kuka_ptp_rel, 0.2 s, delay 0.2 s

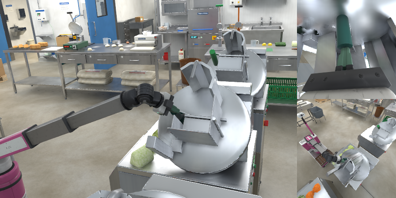R joints 2 113 289 330 36 -76 29, 1104 65 282, 55 56 -62, 21 63 75, 0. Camera 1447 -1119 809, -35 87 -35, 94 34 -7

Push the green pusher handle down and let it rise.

PTP_REL {A1 1.95, A2 1.37, A3 7.7, A4 7.2, A5 0.92, A6 -2.15, A7 -0.55}
